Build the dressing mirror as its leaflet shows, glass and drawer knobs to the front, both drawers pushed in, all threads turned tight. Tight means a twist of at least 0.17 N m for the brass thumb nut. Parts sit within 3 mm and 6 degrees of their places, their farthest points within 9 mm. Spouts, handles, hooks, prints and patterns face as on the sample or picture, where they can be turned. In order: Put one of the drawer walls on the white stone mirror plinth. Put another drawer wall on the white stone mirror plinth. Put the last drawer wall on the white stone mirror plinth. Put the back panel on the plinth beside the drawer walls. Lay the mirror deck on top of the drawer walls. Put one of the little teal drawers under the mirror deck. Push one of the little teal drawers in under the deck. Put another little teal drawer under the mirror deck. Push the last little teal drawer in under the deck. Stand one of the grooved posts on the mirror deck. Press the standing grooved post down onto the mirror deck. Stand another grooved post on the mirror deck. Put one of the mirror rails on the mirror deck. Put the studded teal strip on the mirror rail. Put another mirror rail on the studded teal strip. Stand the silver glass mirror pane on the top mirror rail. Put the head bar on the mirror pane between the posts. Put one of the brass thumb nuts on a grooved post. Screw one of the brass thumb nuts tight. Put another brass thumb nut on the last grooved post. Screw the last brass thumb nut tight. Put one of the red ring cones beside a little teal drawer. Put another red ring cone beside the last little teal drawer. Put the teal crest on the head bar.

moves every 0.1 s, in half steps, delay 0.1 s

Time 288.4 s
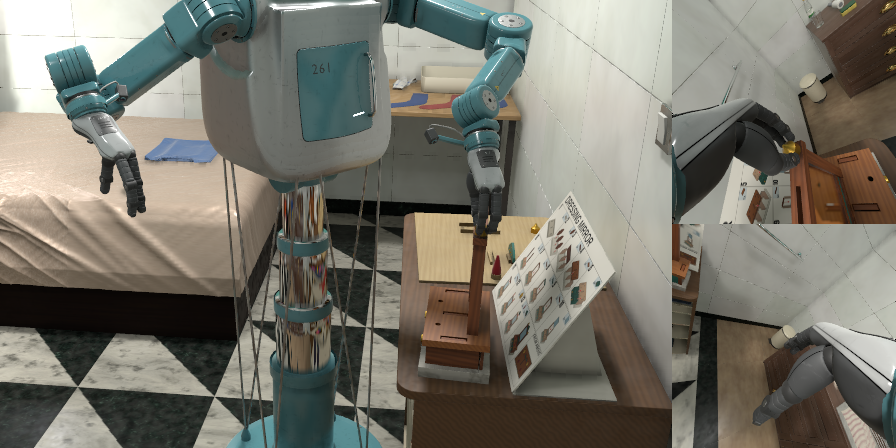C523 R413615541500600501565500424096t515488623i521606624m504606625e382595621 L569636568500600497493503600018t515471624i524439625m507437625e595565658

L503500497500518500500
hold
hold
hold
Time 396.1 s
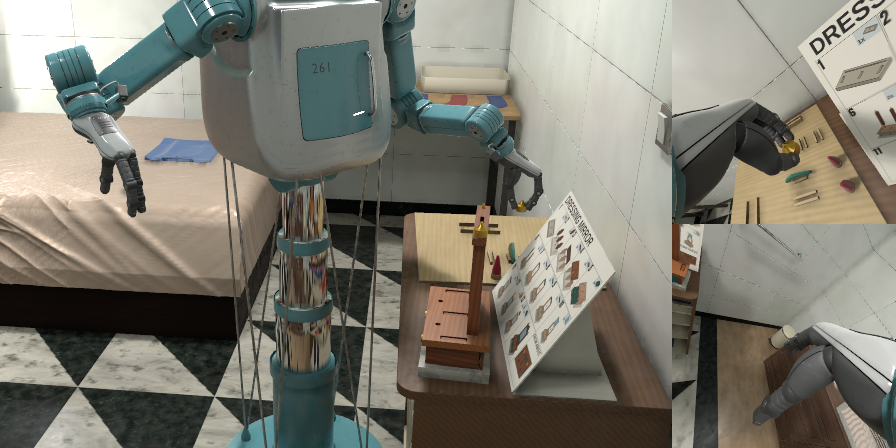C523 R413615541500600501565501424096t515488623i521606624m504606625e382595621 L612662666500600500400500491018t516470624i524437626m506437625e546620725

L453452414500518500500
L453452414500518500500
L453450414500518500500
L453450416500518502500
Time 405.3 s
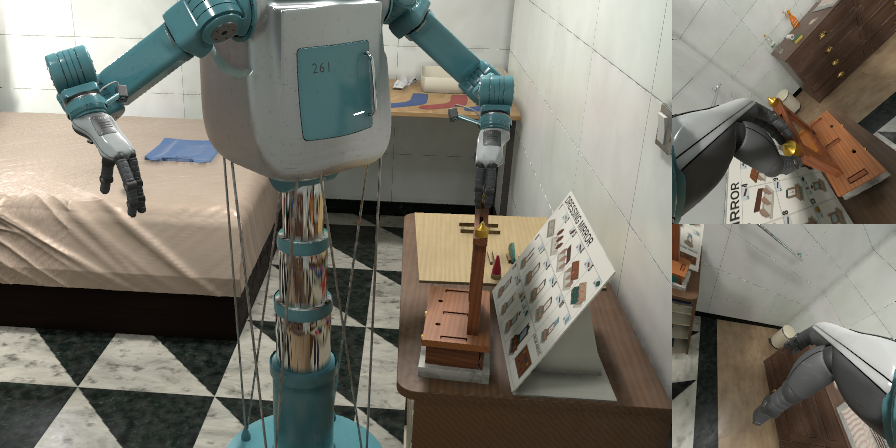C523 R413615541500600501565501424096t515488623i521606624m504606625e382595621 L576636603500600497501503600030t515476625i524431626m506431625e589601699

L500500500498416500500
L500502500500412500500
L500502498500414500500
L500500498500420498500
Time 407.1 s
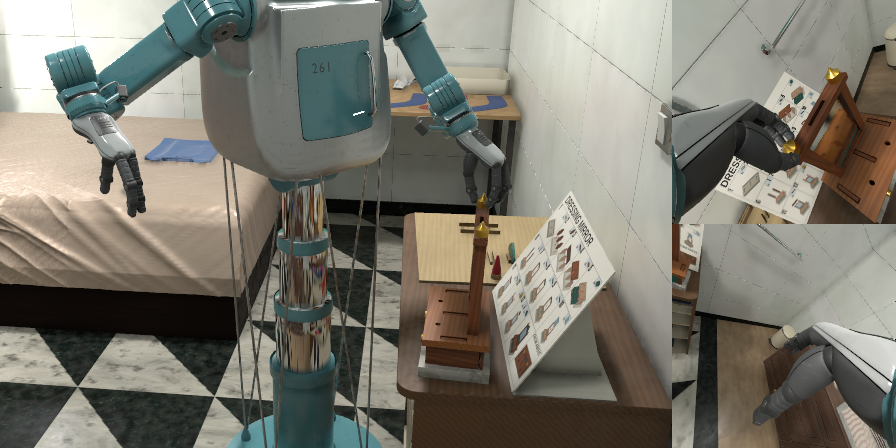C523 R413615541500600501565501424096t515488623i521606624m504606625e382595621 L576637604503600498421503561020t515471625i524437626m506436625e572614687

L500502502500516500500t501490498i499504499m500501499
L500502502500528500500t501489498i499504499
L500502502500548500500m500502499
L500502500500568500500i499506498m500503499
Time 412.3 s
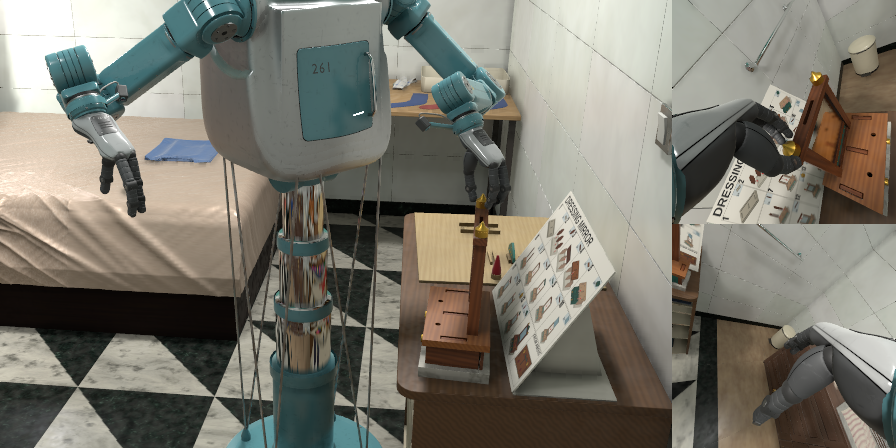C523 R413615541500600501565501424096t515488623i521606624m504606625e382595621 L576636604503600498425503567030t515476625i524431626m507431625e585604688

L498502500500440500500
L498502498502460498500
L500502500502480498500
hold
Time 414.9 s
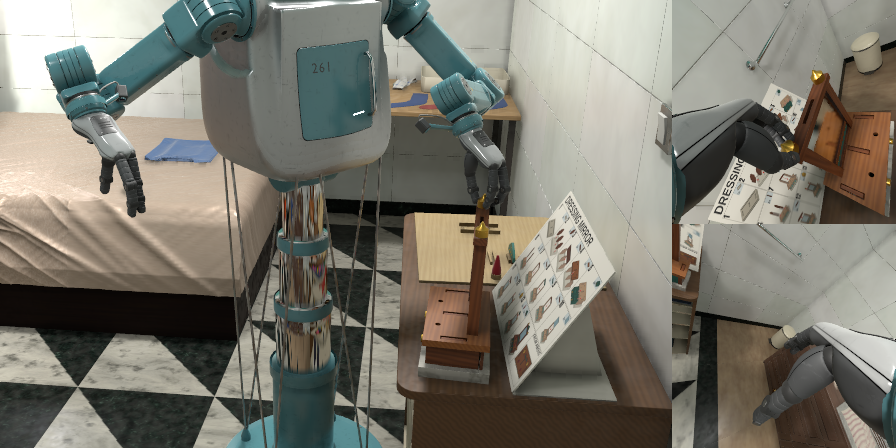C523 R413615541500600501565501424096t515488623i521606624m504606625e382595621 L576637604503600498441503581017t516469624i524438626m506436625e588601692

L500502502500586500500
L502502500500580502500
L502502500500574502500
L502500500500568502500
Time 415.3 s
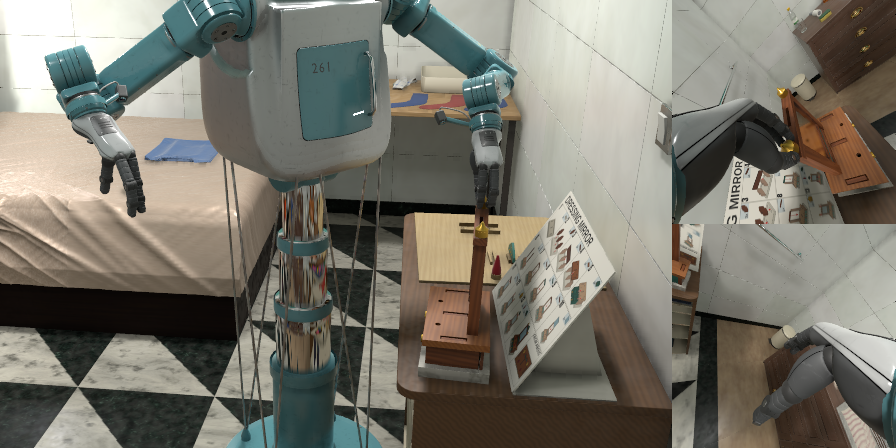C523 R413615541500600501565500424096t515488623i521606624m504606625e382595621 L576637604500600497505503600017t516469624i524438626m506436625e598589699

L502500500500562500500
L502500500498558500500
L502500500498560500500t498489497
L502500500500562500500
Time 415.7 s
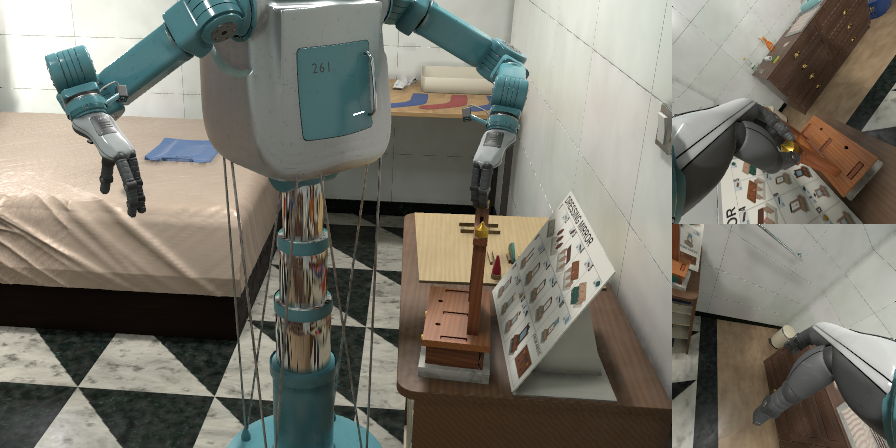C523 R413615541500600501565501424096t515488623i521606624m504606625e382595621 L576637604499600497543503590017t516469624i524438626m506436625e600586697

L500502498502566500500
L500502498502572500500
L500500498500578500500
L500500498500582500500
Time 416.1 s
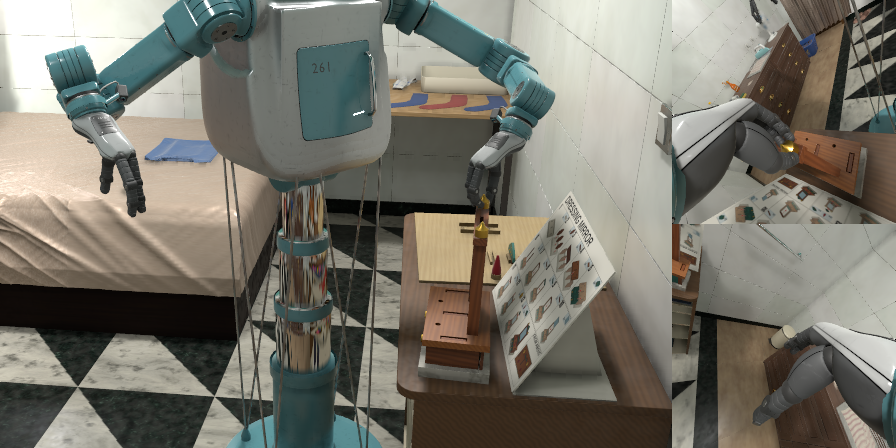C523 R413615541500600501565501424096t515488623i521606624m504606625e382595621 L576637604498600499584503554017t515469624i524438626m506436625e599584683

L500502498500586500500
L500502498500588500500
L498500498502588500500
L498500498502588498500
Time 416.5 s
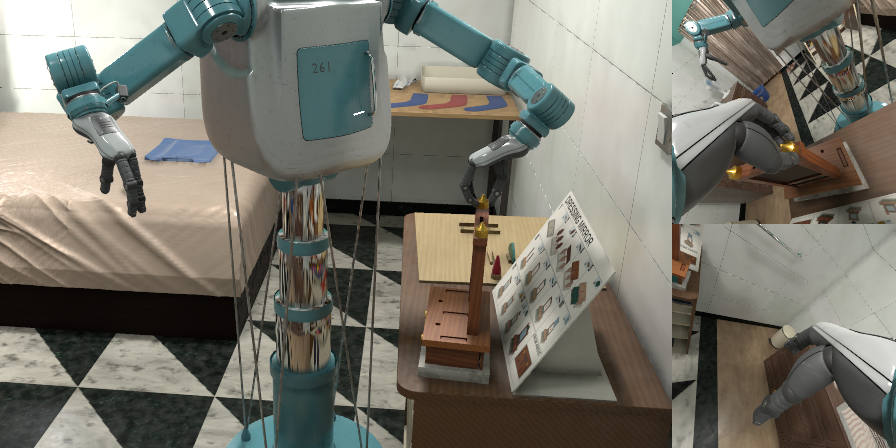C523 R414615541500600501565501424096t515488623i521606624m504606625e382595621 L576637604496600500600504503017t515469624i524438626m506436625e595582670

L500500498500588498500e457470413
L500500498500586498500
L500500498502580498500e456470438
L500500500502562498500
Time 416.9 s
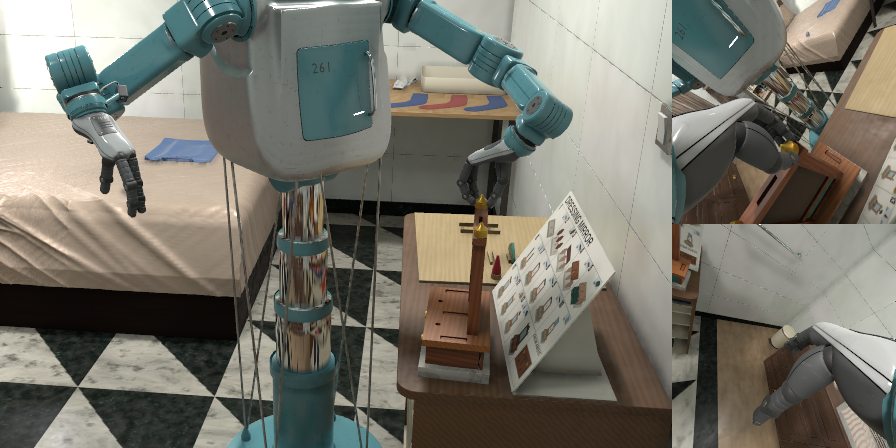C523 R413615541500600501565501424096t515488623i521606624m504606625e382595621 L576637604497600502578504437017t514469624i524438626m506435625e584575650

L500500500502540498500
L500500500500520498500
hold
hold
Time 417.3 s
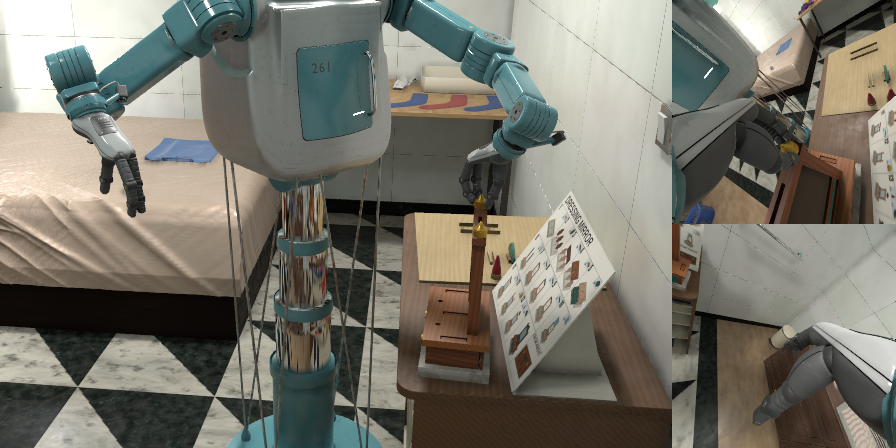C523 R413615541500600501565501424096t515488623i521606624m504606625e382595621 L576637604498600503560504420017t514469624i524438626m506435625e581574647

hold
L500500500500488500500t500495498i500503499m500502499
L500500498500474500500t500501500i500501500m500501500
L497500497500452500500i500499500m500499500e524502524
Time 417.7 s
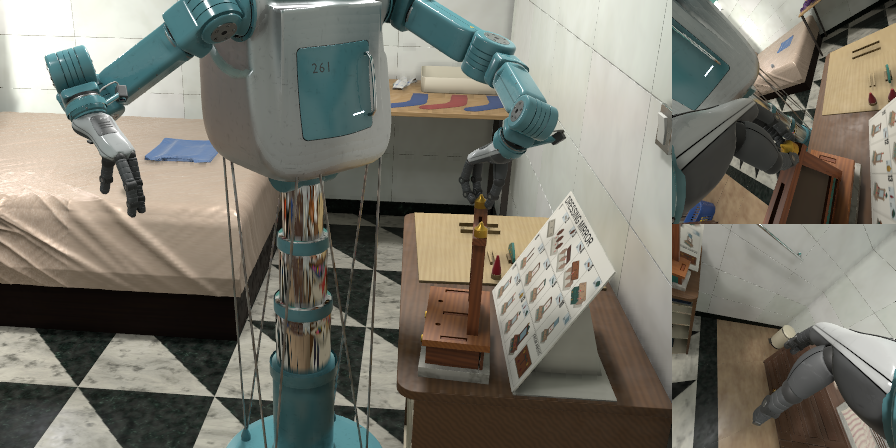C523 R413615541500600501565501424096t515488623i521606624m504606625e382595621 L576637603498600503566503425019t514470624i524438626m506435625e583575648

L495498497500430500500t500501500i500498500m500498500
L498498498500418500500t500502500i500497500m500498500
L500500500500414502500t500503500i499497500m500497500
L500500502500414500500t501504500i499494499m500496500
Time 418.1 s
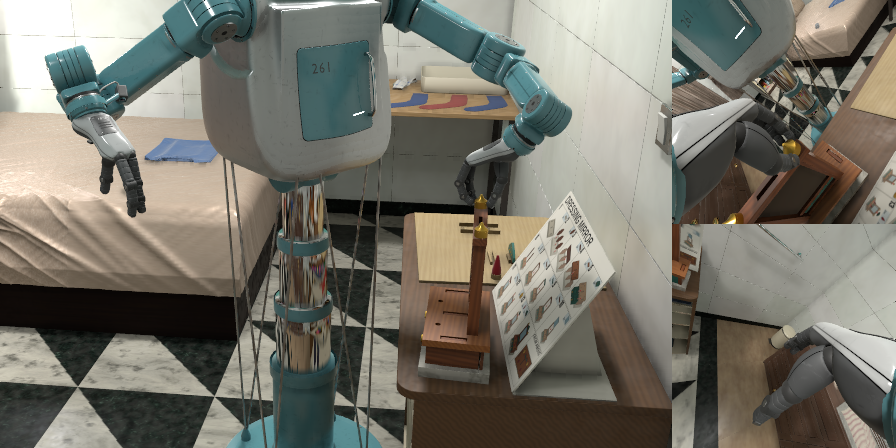C523 R413615541500600501565500424096t515488623i521606624m504606625e382595621 L576637603498600502593503464024t514472624i524435626m506433625e589576656

L500500502500414500500m500498500e544516589
L500500502498414500500i500497500
L500500502498414500500i501500500m501501500
L500500502500416500500
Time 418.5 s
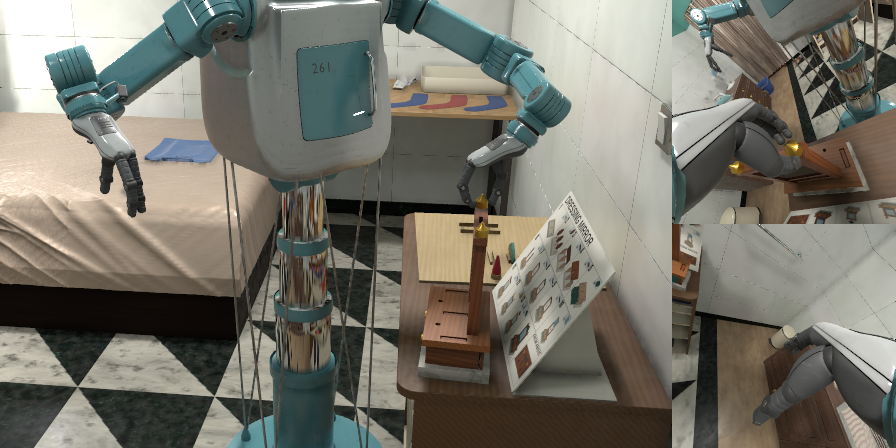C523 R413615541500600501565501424096t515488623i521606624m504606625e382595621 L576637603498600499594502534030t515476624i523430625m506430625e599581678

L500500500500420502500e520498573
L498500500498426502500
L498500500498432500500
L498502502500438500500
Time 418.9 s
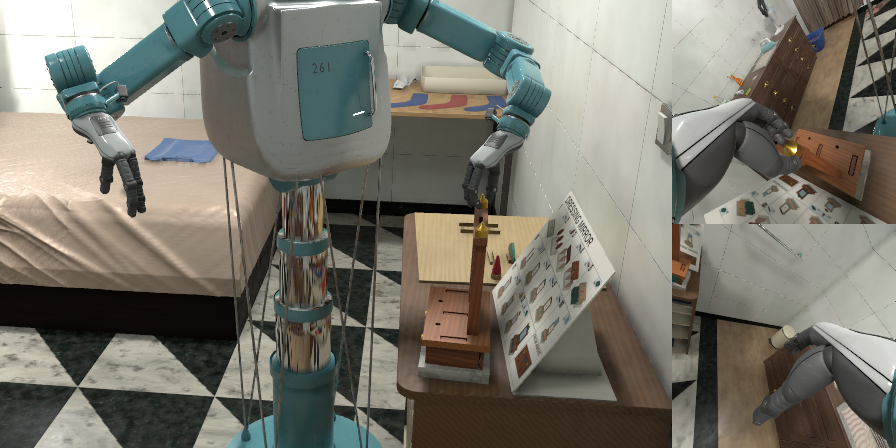C523 R413615541500600501565501424096t515488623i521606624m504606625e382595621 L576637603498600498567503574030t515476624i524431625m507431625e602580689

L500500500500442502500
L500500500500444502500
L500500500500444500500
L498500500500442500500
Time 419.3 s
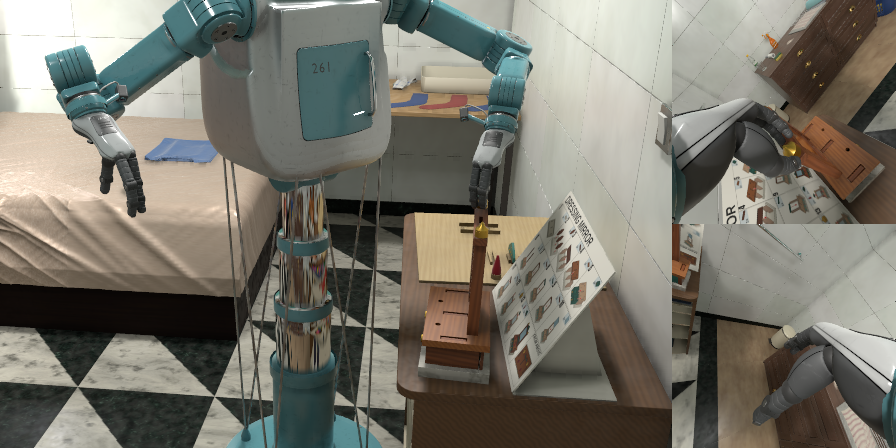C523 R413615541500600501565501424096t515488623i521606624m504606625e382595621 L576637603499600497531503595030t515476624i524431625m507431625e603581696

L500500500500438500500
L500500500500430500500
L500500498500424498500
L500500498500418498500
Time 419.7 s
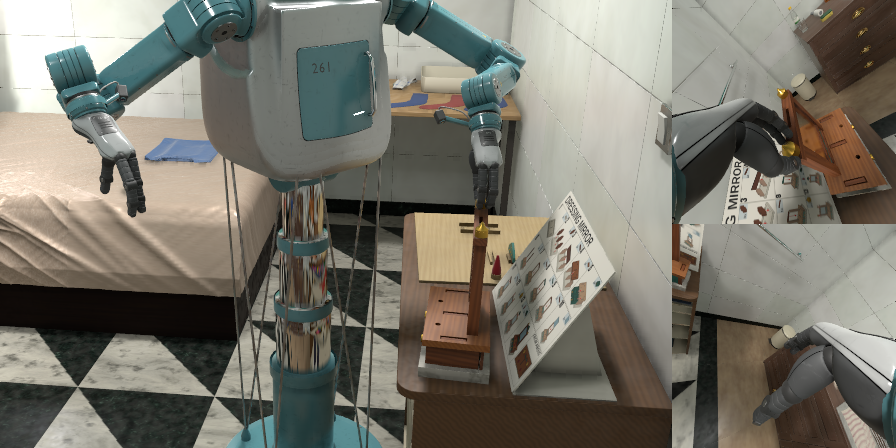C523 R413615541500600501565501424096t515488623i521606624m504606625e382595621 L575637604500600497483503599030t515476624i524431625m507431625e600587697

L500500498500414498500
L500500498500416500500e460542445
L500500498500422500500
L500500500500440498500
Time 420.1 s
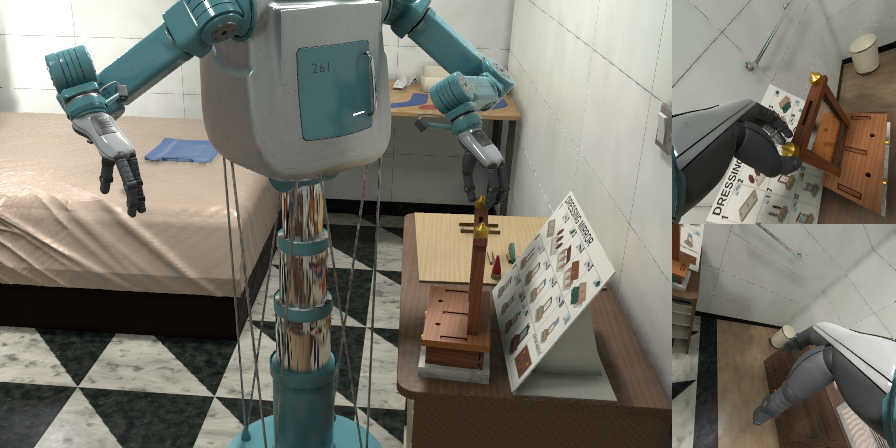C523 R413615541500600501565501424096t515488623i521606624m504606625e382595621 L575637603502600498430503572030t515476624i524431625m507431625e592597689

L498502500502462498500
L498502500502482500500
hold
hold
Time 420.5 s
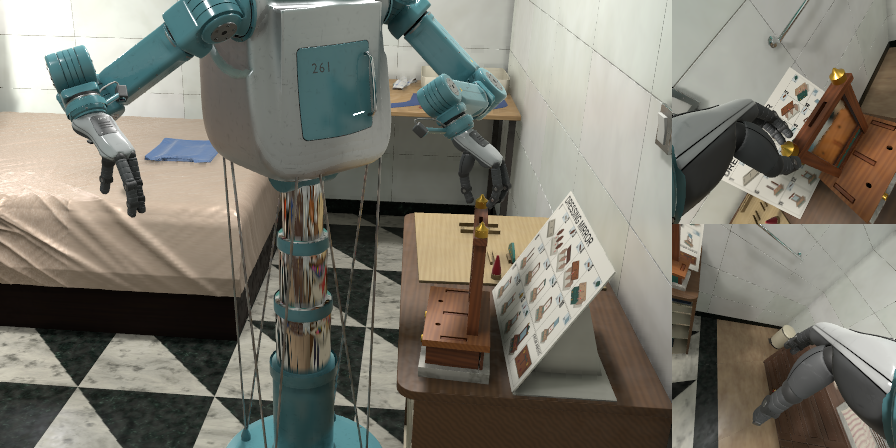C523 R413615541500600501565501424096t515488623i521606624m504606625e382595621 L575637603503600498415503552030t515476624i524431625m507431625e586601682

L500500500500500500500
hold
L502500502
L505500505
L507502505
hold
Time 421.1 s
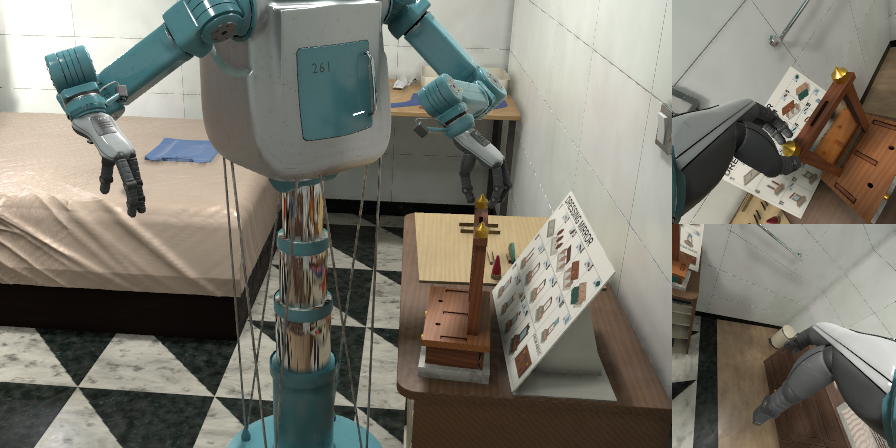C523 R413615541500600501565501424096t515488623i521606624m504606625e382595621 L576637604503600498415503552030t515476624i524431625m507431625e587601682

hold
hold
L502498502t500495500i500504500m500504500
L505498503500502500500
L503500503500504500500t500495500i500504500m500504500
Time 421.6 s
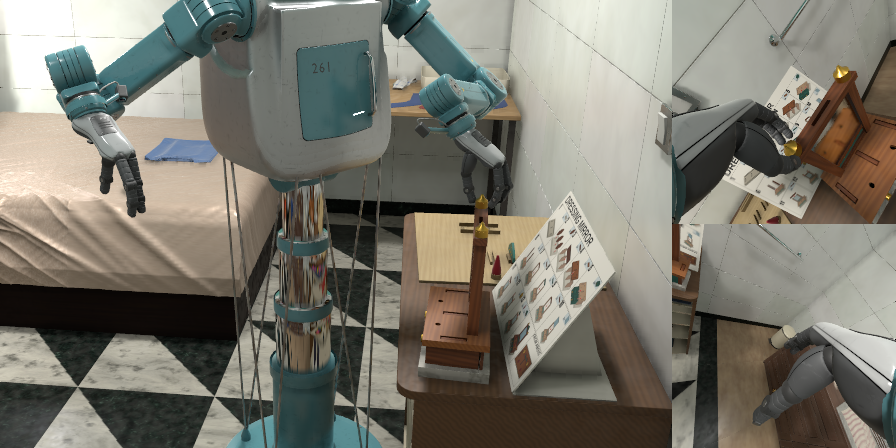C523 R413615541500600501565501424096t515488623i521606624m504606625e382595621 L577637604503600499415503552026t515473624i524433625m507433625e587601683

Lt500495500i500504500m500504500
L500500500500504500500t500501500i500502500m500504500
L500500500500508500500t500498499i499501500m499500500
L500500500500516500500t501493498i499502499m500501499
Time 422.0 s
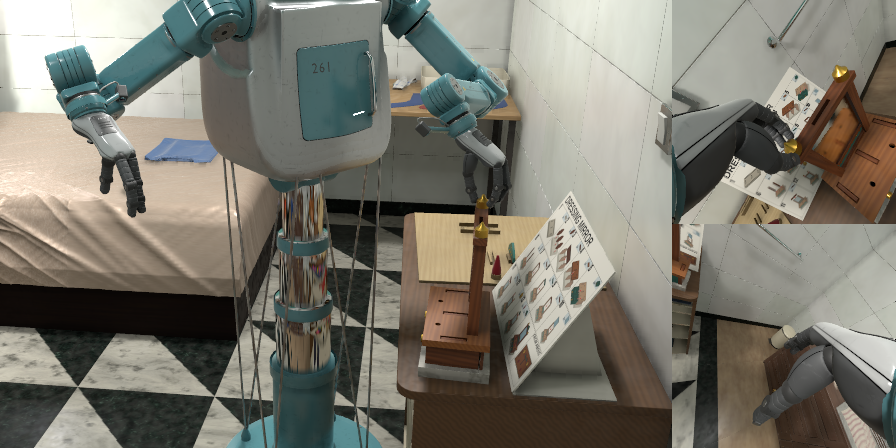C523 R413615541500600501565501424096t515488623i521606624m504606625e382595621 L577637604503600498417503555021t515472625i524435626m507437625e588600684

L500502500500526500500t501489498i499504499m500502499
L500502500500548500500t501491498e532474536
L500502500500570500500t500492498i499506499m500504499
L500502500500582500500t500491498
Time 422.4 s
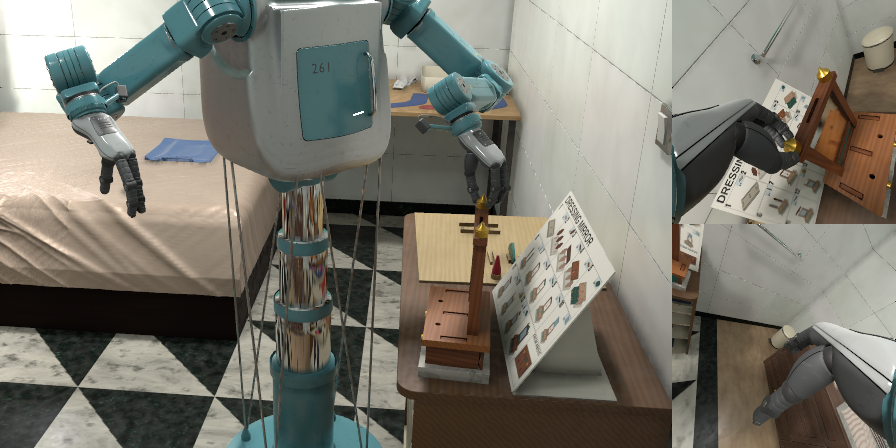C523 R413615541500600501565500424096t515488623i521606624m504606625e382595621 L577637604503600498435503576018t516469624i524434626m507437625e591598688

L500502500500584502500t500490497i499507498
L500502500500582502500
L498502498500580502500
L500502498500572500500
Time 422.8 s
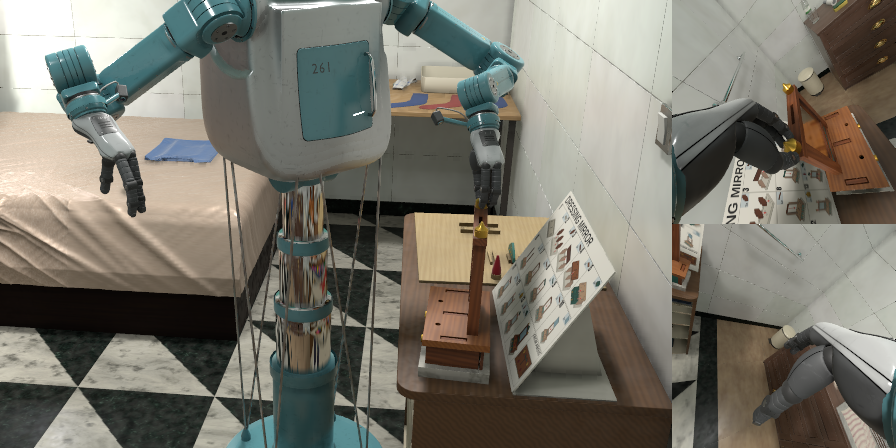C523 R413615541500600501565500424096t515488623i521606624m504606625e382595621 L576637604501600497489503599018t515469624i524435625m507438625e599588697

L502502500500564500500
L502502500500558502500e514468489
L500502500500554502500
L500502500500554500500
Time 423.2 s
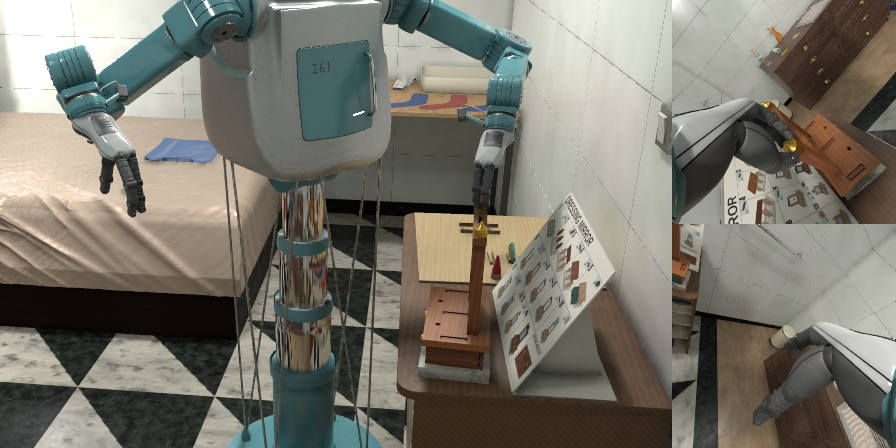C523 R413615541500600501565501424096t515488623i521606624m504606625e382595621 L577637604499600497539503592018t515469624i524435625m507438625e603579696

L500502500500554500500
L500500500500558500500
L498500500500562500500
L500502500500568500500t499492498i500506499
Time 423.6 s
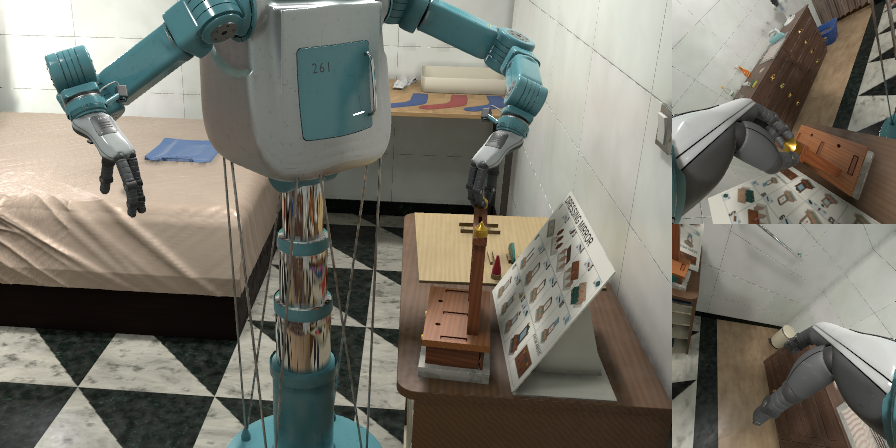C523 R413615541500600501565501424096t515488623i521606624m504606625e382595621 L577637604498600498569503573018t515469624i524435625m507438625e603579692

L500502500500576500500t499494498i500505499m500502499
L500502500500582500500t500493498
L500502500500586500500t501492498m499503499
L500500500502586498500t501493499e468482409
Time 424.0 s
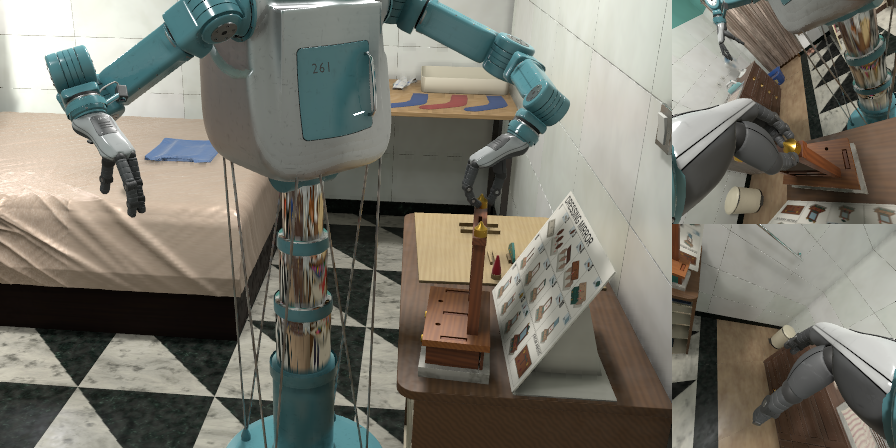C523 R413615541500600501565501424096t515488623i521606624m504606625e382595621 L576637604496600499597504525018t514469624i524435626m507437625e600580678

L500500500502586498500t501492498
L500500500500588500500t501494498m500502499
L500502500500588500500
L500502500500588498500t501493498
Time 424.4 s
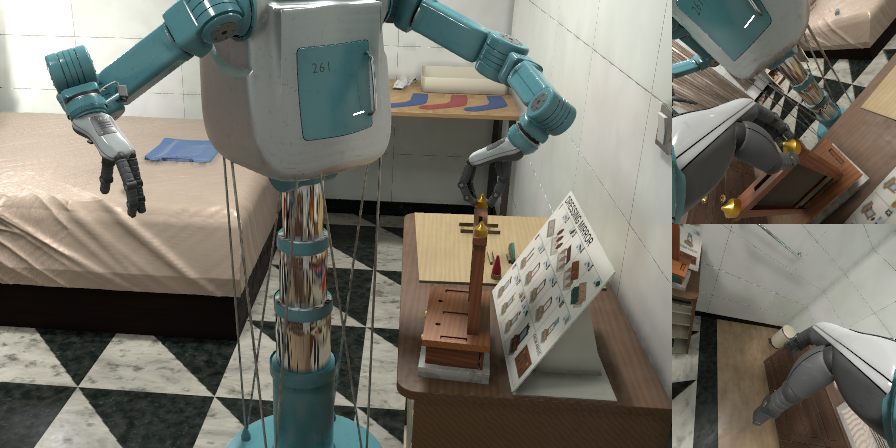C523 R413615541500600501565501424096t515488623i521606624m504606625e382595621 L576637604496600501592504462018t515469624i524435626m506438625e592576660

L500500500500586498500
L500500500502584500500
L500500502502578500500e468484464
L500500500500560500500
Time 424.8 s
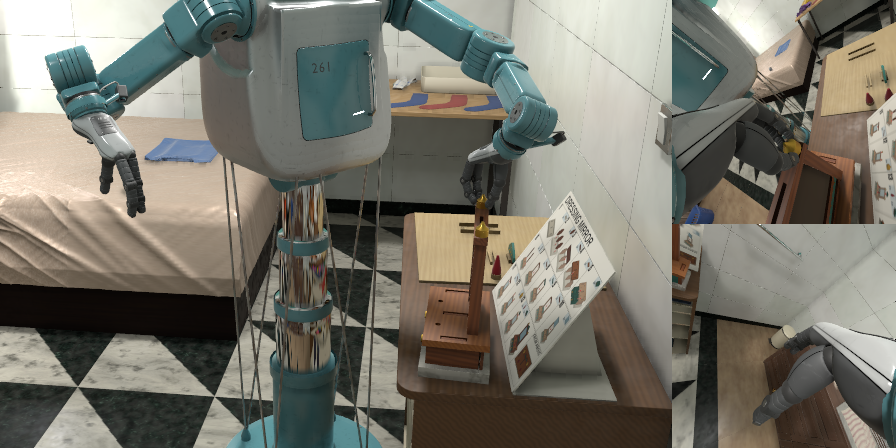C523 R413615541500600501565501424096t515488623i521606624m504606625e382595621 L576637604498600504553504415018t515470624i524436625m506438624e581574646

L500500500500538500500
L500500500500518500500
hold
hold
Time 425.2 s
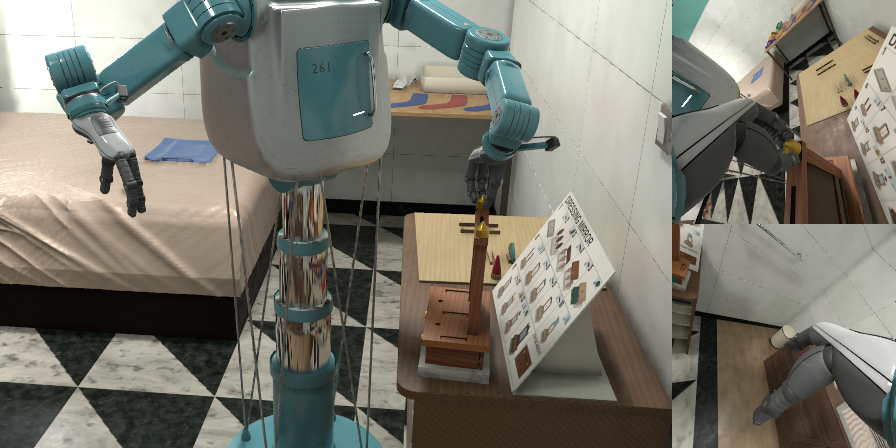C523 R413615541500600501565501424096t515488623i521606624m504606625e382595621 L576637603499600504531504405018t515470624i524436625m506438624e578572643

L500500502500488500500t500495499i499503499m500501500
L502500502500472500500t500498500i500501500
L502500502500450500500t500501500i500499500m500499500
L502498502500432500500t501501500i500498500m500499500
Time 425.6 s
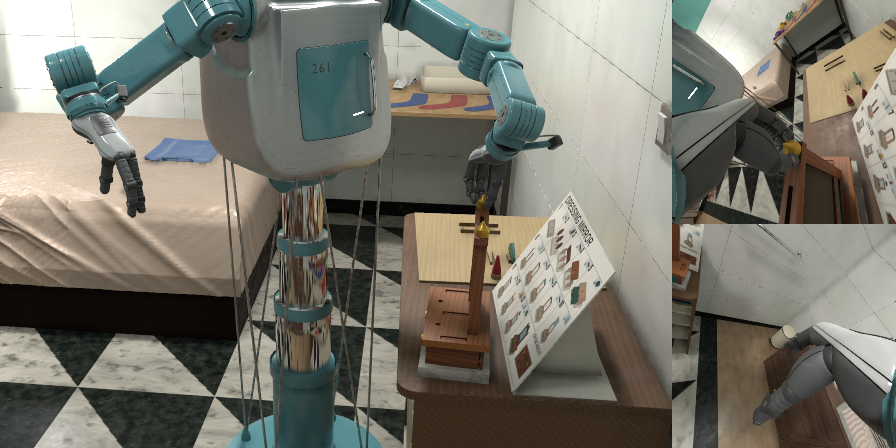C523 R413615541500600501565501424096t515488623i521606624m504606625e382595621 L576637604498600504544504410019t513471624i524436626m506437625e579572644

L502498502498420498500t501501500i500497500m500498500
L502500502498416500500t501502500i500497500m500497500e551510555
L502500502500414500500t501503500i500497500m500497500
L500500500500412500500
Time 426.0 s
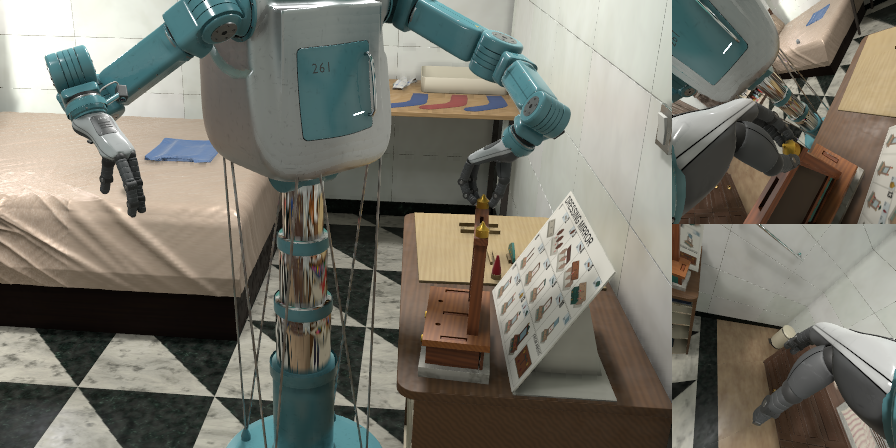C523 R414615541500600501565501424096t515488623i521606624m504606625e382595621 L577637604498600502590503456026t514473624i524432625m506434625e589575656

L498500500498412500500
L500500502498414502500i500499500m500499500e546514588
L500500502500414502500m500498500
L500500500500414500500
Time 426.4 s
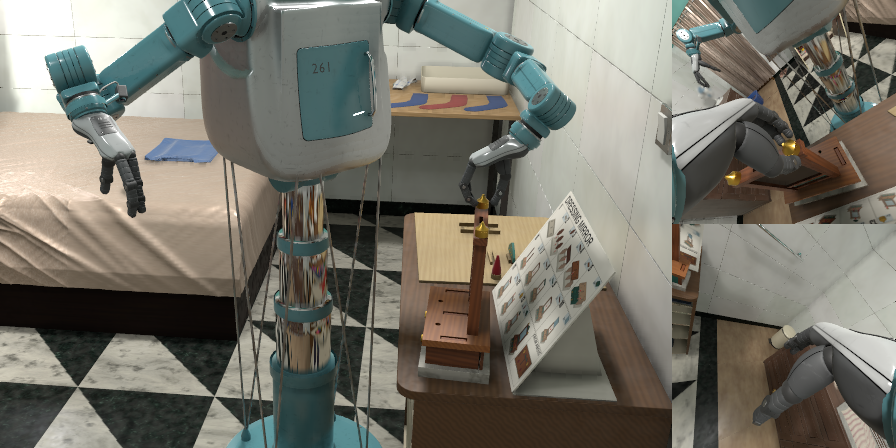C523 R413615541500600501565500424096t515488623i521606624m504606625e382595621 L577637604497600500599503510028t515475624i524431625m506433625e597578669

L498500500498416500500t500501500
L498498502498420500500m501499500
L498500502498426500500
L498500500500434500500e512488546
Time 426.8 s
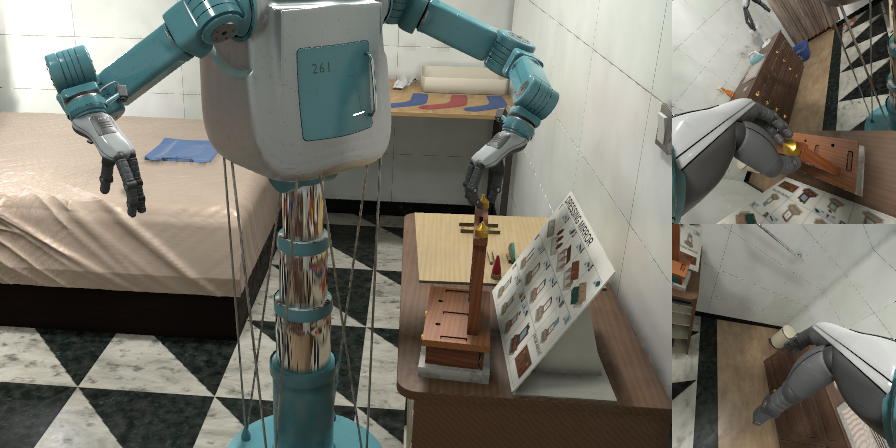C523 R413615541500600501565500424096t515488623i521606624m504606625e382595621 L577637604498600498576503565030t515475624i524430625m506431625e602579687

L500500500500440500500
L500500500500444502500
L498502500500448502500
L498500500500448500500
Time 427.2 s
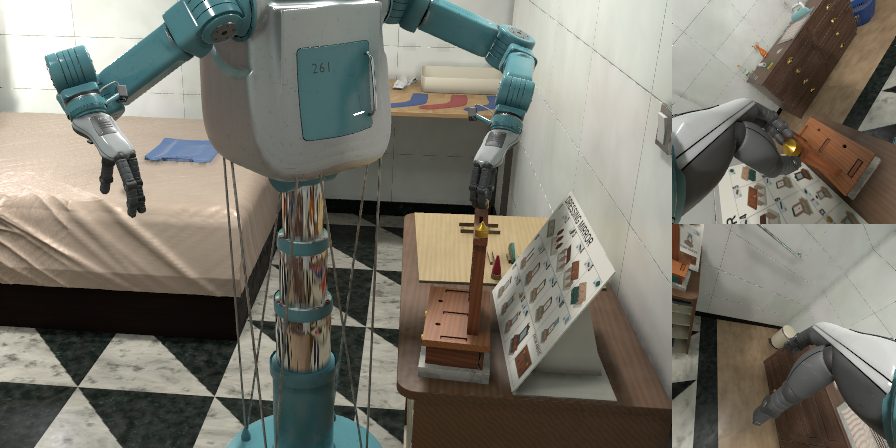C523 R413615541500600501565501424096t515488623i521606624m504606625e382595621 L577637604499600498537503593030t515476624i524430625m507431625e604578696

L498500500500446500500
L500500500500444500500
L500500498500438500500
L500500498500430500500
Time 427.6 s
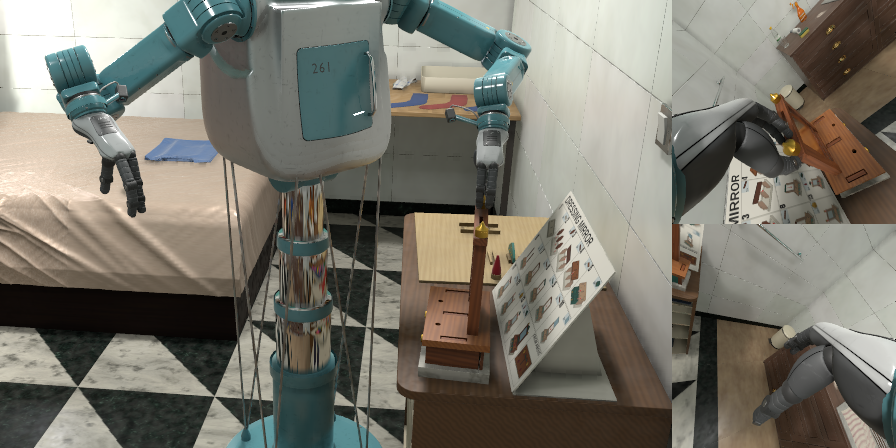C523 R413615541500600501565501424096t515488623i521606624m504606625e382595621 L576637604500600498497502600030t515476624i524430625m507431625e602583698

L500500498498424498500
L500500500498426498500
L500498500500442498500
L500500498500460500500
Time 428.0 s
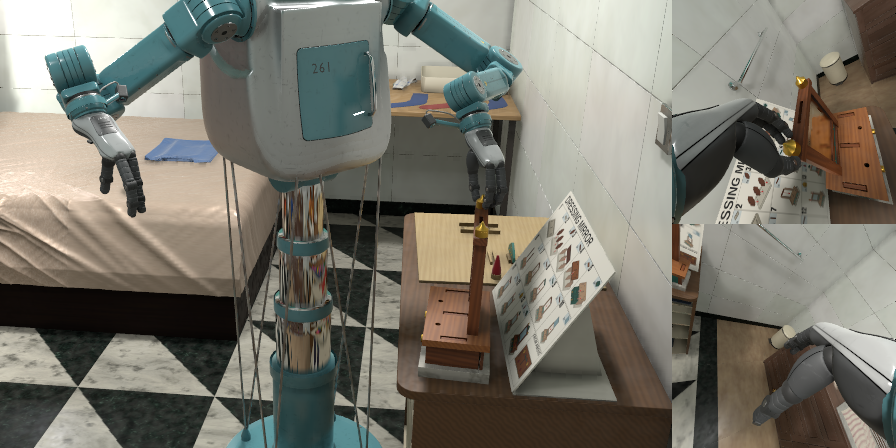C523 R413615541500600501565501424096t515488623i521606624m504606625e382595621 L576637604502600497453503588030t515476624i524430625m507431625e597590694

L502500498500480500500
hold
hold
hold
L502502500t500498500i499503500m500502500
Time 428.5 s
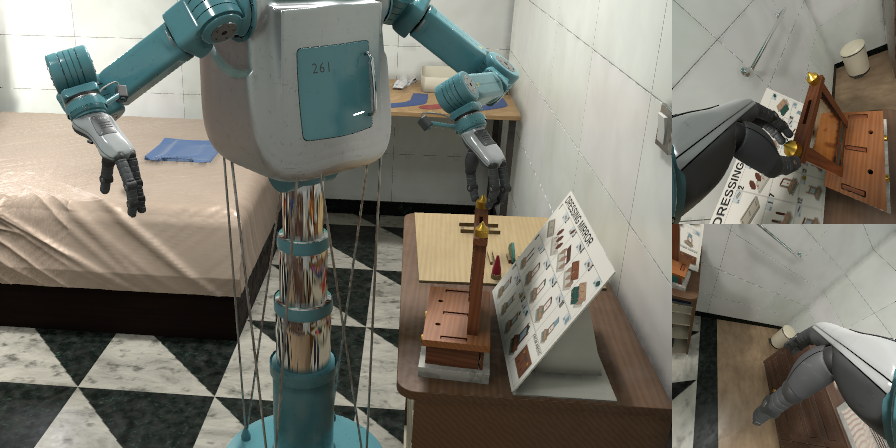C523 R413615541500600501565501424096t515488623i521606624m504606625e382595621 L577637604502600497442503581030t515476624i524430625m507431625e595593691

L504504499500502500500t500495500i499506500m500504500
L502502502500504500500m500504500
L500500502500504500500t500496500i500506500m500504500
L500500500500504500500t500499500i500501500m500504500
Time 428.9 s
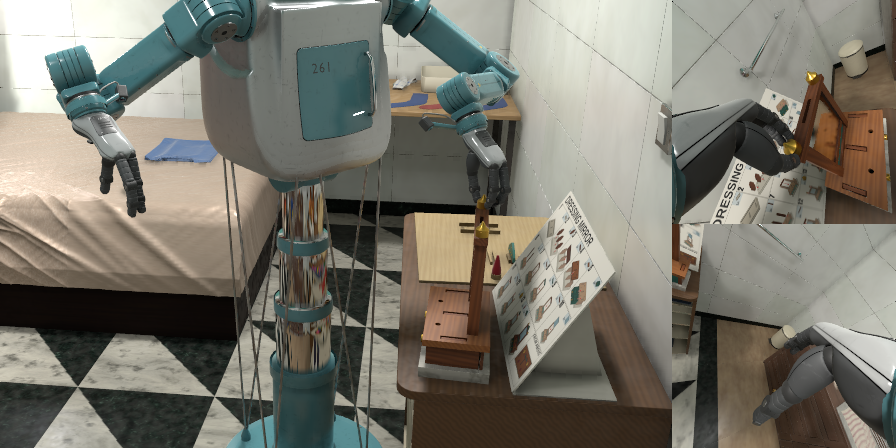C523 R413615541500600501565501424096t515488623i521606624m504606625e382595621 L577637604502600497443503582022t515472624i524435626m507435625e595593692

L500500500500506500500t500501500m500504500
L500502500500516500500t501497499i500503499m499500500e510486508
L500502500500528500500t501492498i500506498m499501499
L500502500500548500500t501491498
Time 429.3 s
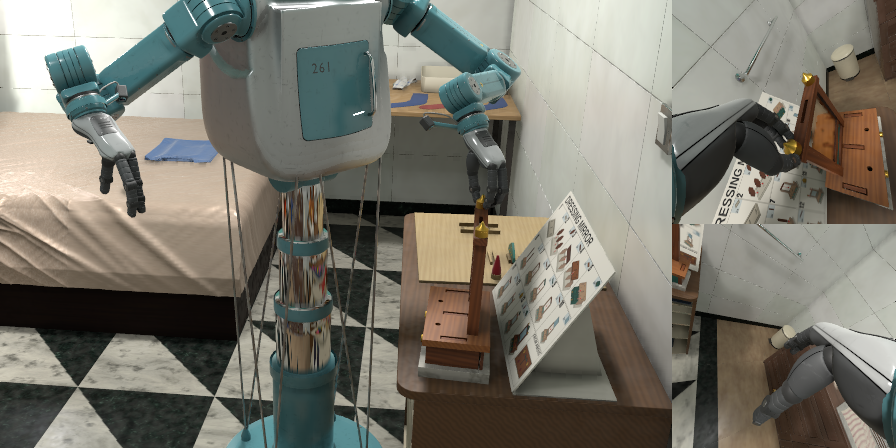C523 R413615541500600501565501424096t515488623i521606624m504606625e382595621 L577637604502600497453504588019t515471624i524436625m506437625e597591693

L498502500500568502500t500494499i499504499
L498502502500576502500
L500502502500572500500t500493499i499505499
L500500500500566500500t500493498i499507498m500501499
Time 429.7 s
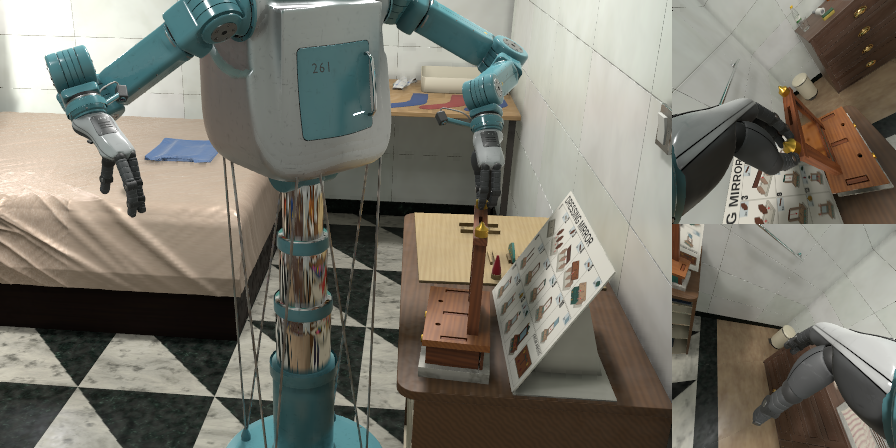C523 R413615541500600501565501424096t515488623i521606624m504606625e382595621 L577637604500600497496503600018t515470624i524436626m506438624e601585697

L500500500500560500500t500492498m500502499
L498502502500556500500t500491497i499508498m500503499
L498502502500554500500t501493498i499507498m500502499
L500500500502552502500t501494499m500501500
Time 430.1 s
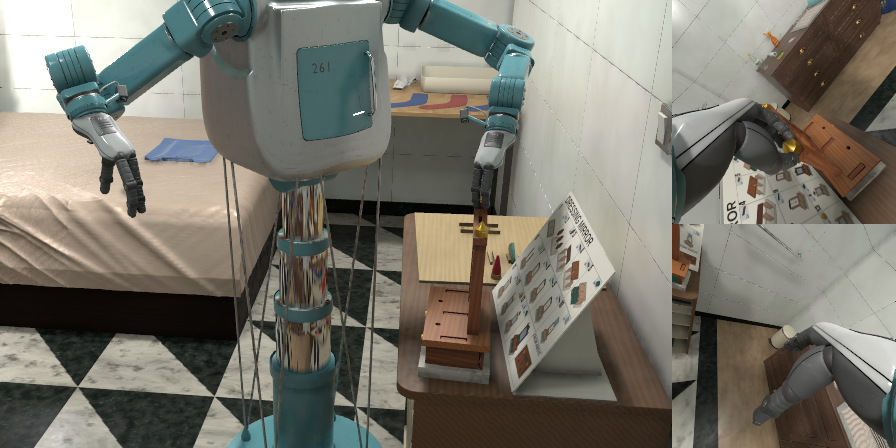C523 R413615541500600501565501424096t515488623i521606624m504606625e382595621 L577637604499600497538503592018t515469624i524436626m506438624e604578696

L500500500502552502500t501493498m500502499
L500500502500558500500t501494499m500501500
L498500502500564500500t501495499i499506499
L500500500500570500500
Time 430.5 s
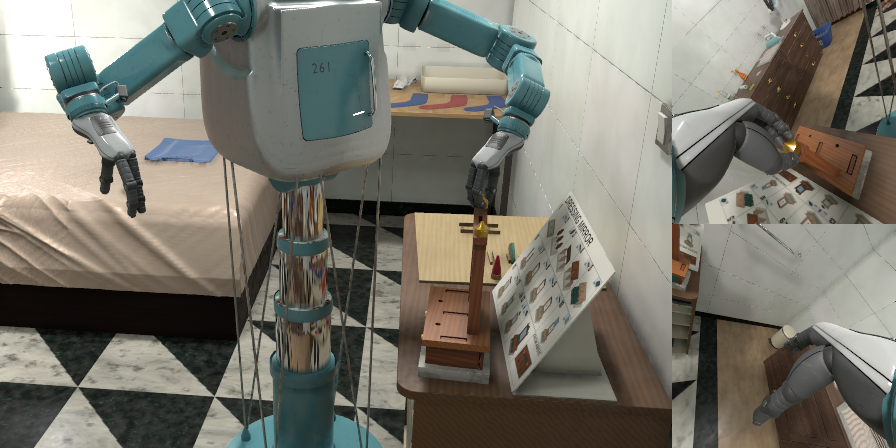C523 R413615541500600501565501424096t515488623i521606624m504606625e382595621 L577637604498600498572503570018t515470624i524436625m506437624e604577690

L500502500500576500500
L500502500500582500500e479494421
L500502500500586500500t501492498i499507498m500502499
L502500500500588498500
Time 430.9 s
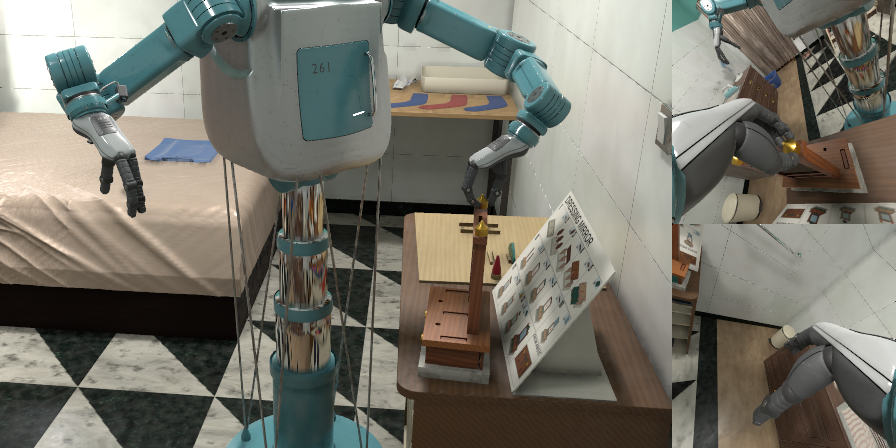C523 R413615541500600501565501424096t515488623i521606624m504606625e382595621 L576637604496600500598504520018t515470624i524436626m506437624e600578677

L500500500500588498500
L500500500500588498500
L500500500502586500500
L500500500502586500500e446478430
